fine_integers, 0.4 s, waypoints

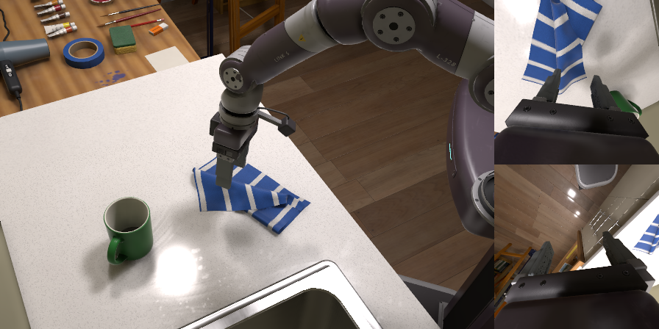R 327 -244 279, 0 0 -100, 0 100 0, 94. L 531 175 93, 3 14 -99, 12 98 14, 57. Camera 352 793 857, 15 -64 -76, -96 -29 5
32697,-24376,27881,7,-31410,-10,9400,53078,17462,9287,1910,31092,2198,5747

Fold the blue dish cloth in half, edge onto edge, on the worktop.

32661,-24339,27901,6,-31408,4,9400,58617,18957,8636,172,31443,-74,5747
